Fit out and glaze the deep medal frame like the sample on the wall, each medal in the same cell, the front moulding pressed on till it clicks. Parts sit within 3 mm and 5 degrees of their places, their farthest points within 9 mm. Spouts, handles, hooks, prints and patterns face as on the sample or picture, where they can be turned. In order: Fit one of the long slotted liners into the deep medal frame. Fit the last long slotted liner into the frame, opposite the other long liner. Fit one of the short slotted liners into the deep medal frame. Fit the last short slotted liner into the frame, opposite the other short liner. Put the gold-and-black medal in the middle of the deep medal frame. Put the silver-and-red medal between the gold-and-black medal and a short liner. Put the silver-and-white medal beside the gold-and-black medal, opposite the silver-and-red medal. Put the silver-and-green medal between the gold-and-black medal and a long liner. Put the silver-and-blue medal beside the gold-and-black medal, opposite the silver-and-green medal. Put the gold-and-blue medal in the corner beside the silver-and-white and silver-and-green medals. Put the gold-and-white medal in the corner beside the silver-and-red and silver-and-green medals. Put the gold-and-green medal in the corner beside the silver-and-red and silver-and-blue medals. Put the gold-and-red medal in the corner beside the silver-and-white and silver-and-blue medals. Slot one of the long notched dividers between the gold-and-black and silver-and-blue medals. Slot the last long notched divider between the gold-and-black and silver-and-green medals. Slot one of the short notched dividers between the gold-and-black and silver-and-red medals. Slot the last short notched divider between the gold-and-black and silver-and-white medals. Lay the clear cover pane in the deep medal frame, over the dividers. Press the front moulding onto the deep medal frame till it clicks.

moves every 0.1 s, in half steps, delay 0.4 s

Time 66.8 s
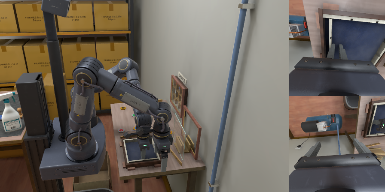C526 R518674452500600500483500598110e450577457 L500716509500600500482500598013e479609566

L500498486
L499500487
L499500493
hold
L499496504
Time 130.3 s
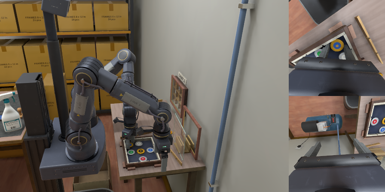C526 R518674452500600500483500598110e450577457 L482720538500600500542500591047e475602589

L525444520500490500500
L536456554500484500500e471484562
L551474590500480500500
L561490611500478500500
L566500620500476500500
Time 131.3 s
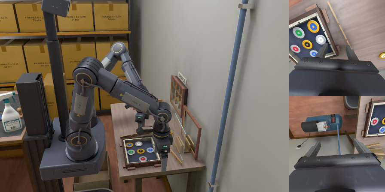C526 R518674452500600500483500598110e450577457 L500705561500600500522500598060e464597608

L568500618500478500500
L565502613500478500500
L561502608501480499500
L552508597501482499500
L537520567501484499500
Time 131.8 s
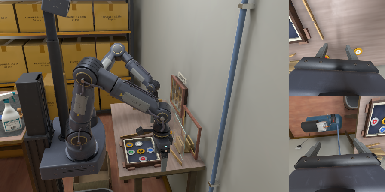C526 R518674452500600500483500598110e450577457 L516706589500600500504500600060e460602622

L523534541500486500500
L510538516500490500500
L503534506501492499500
L499520501e506514506
hold
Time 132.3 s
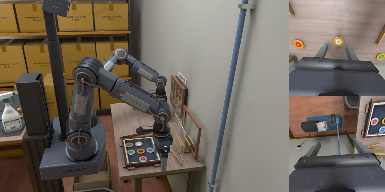C526 R518674452500600500483500598110e450577457 L530708615500600500487500599060e463611628

hold
hold
hold
L499498499
L499498496
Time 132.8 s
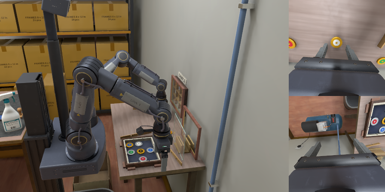C526 R518674452500600500483500598110e450577457 L531715617500600500481500598060e465615629

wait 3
L499510499
L500522497
L500530497
L499526499
L497518500
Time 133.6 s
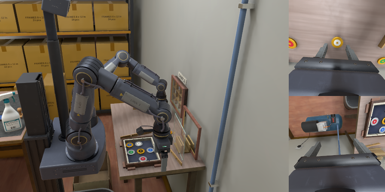C526 R518674452500600500483500598110e450577457 L531715617500600500482500598060e465615629

hold
hold
L500498500500500500460
L499498499500500500460
L499498499500500500460
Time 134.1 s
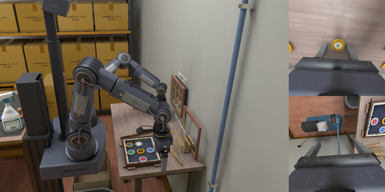C526 R518674452500600500483500598110e450577457 L531721616500600500482500598060e468618629

hold
L499498501500500500460
L497498500500500500490
L497498500500500500490
L497498500500500500490
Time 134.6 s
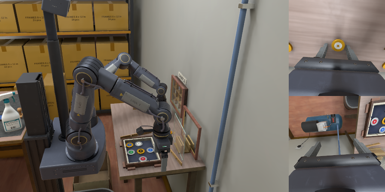C526 R518674452500600500483500598110e450577457 L531721616500600500482500598059e468619629

hold
hold
L500498500
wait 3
L497484500
L497466500
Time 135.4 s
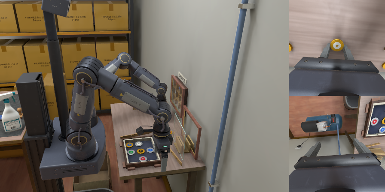C526 R518674452500600500483500598110e450577457 L532721616500600500481500598042e468619629

L499442499499498499500
L495434489500494500500
L479446453500488500500
L462468409500484500500
L449488382500482500500e499464462
L447494373500482500500
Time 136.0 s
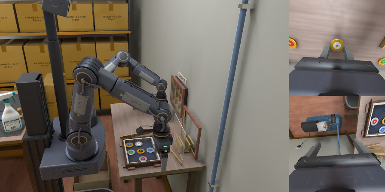C526 R518674452500600500483500598110e450577457 L531713616500600500480500598042e466615629

L447498373499482501500
L448498375499482501500
L447500373500482500500
L447498373500482500500
L445498375500480500500e518486432
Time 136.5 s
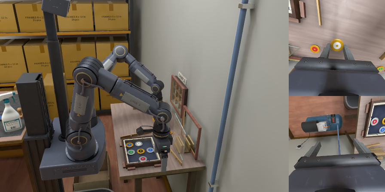C526 R518674452500600500483500598110e450577457 L522707591500600501467500594042e464604620

L445498375497480500500
L447498376497482500500
L447498373500482500500
L447498373500482500500
L447500373500480500500
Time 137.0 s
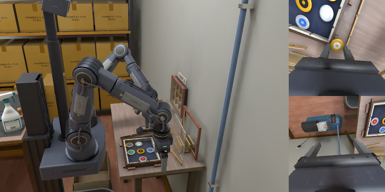C526 R518674452500600500483500598110e450577457 L509707558500600501451499587042e468598603

L448498380497482500500e504506412
L449500385499482499500e501510415
L460504407499484499500e500512428
L471512433500488500500e498514441
L484520463499492501500
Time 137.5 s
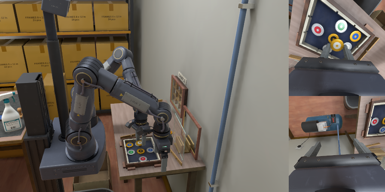C526 R518674452500600500483500598110e450577457 L496708525500600501438499578042e471596580

L492524486499494501500
L499516499
hold
L499500501
hold
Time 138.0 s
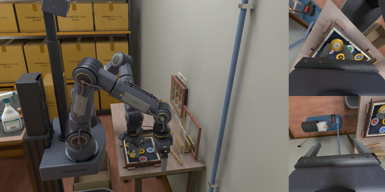C526 R518674451500600500483500598110e450577457 L489710507500600501430499571042e471600563

hold
hold
L499498504
hold
L499498504
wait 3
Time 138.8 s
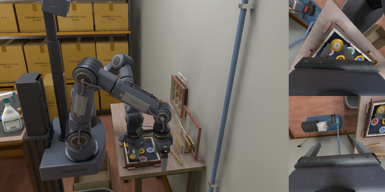C526 R518674451500600500483500598110e450577457 L489713507499600500429499570042e472601561

L497508500
L496518499
L496526499
L496526499
L496522499499500499500
L497514500
hold
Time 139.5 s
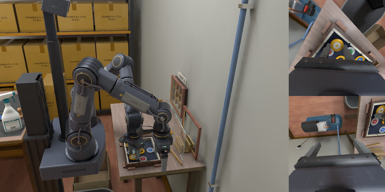C526 R518674452500600500483500598110e450577457 L489714507499600500429499570042e472602561

L496502501500500500510
L497500500500500500505
hold
hold
L499498501
